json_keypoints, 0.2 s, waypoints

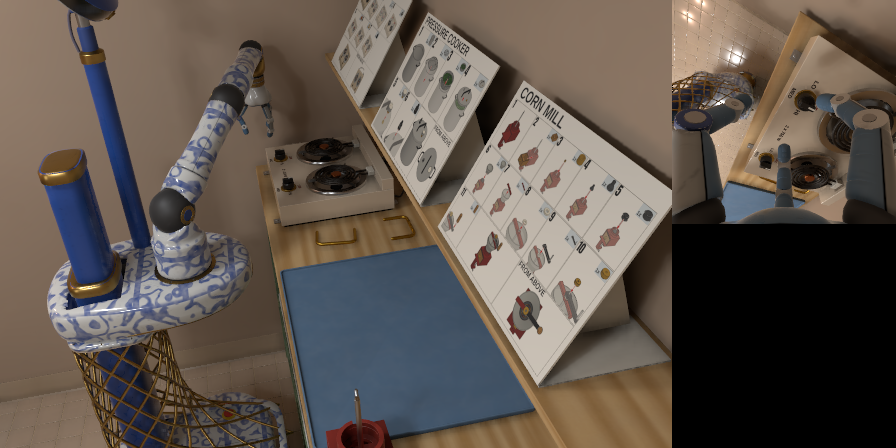R 324 540 193, -1 0 -100, 100 -5 -1, 82, tips 0 -49 147, 42 25 147, -42 25 147. Base. Camera 263 -1512 1034, 11 85 -52, 98 -18 -8
{"arm": {"points": [325.2, 540.5, 312.6, 273.1, 542.7, 193.1, 374.6, 537.7, 192.0], "thumb": [0.0, -48.6, 146.7], "index": [42.4, 24.6, 146.7], "middle": [-42.0, 24.6, 146.6]}, "base": [0.0, 0.0, 0.000]}

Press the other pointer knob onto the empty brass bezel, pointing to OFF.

{"done": true}
